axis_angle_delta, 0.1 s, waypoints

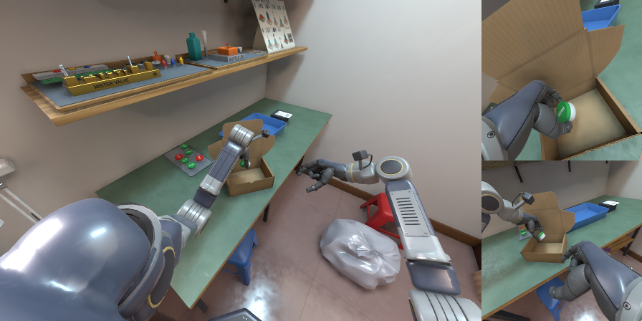R 566 55 190, -45 55 -70, 78 63 0, 41, tips 15 8 124, 15 85 126, 7 43 75, -10 40 66, -21 39 60. L 600 327 127, 9 -17 -98, -63 -77 7, 25, tips 15 -19 124, 15 -73 125, 7 -45 63, -10 -43 56, -22 -42 51. Base. Head 31 40. Camera 107 45 627, 65 40 -65, 52 -85 0

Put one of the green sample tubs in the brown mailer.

right position: -0.1 0.0 0.0; rotation: -0.16 -0.14 -0.98 0.8; gripper: 4.1; thumb: 0.0 0.0 0.0; index: 0.0 0.0 0.0; middle: 0.0 0.0 0.0; ring: 0.0 0.0 0.0; little: 0.0 0.0 -0.1
left position: 3.3 -2.6 -0.2; rotation: 0.66 0.55 0.51 8.8; gripper: 1.1; thumb: 0.1 -1.4 -0.2; index: 0.2 1.4 -0.3; middle: 0.0 0.0 0.0; ring: 0.0 0.0 0.0; little: 0.1 0.2 0.2
base: 0.0 0.0 0.0
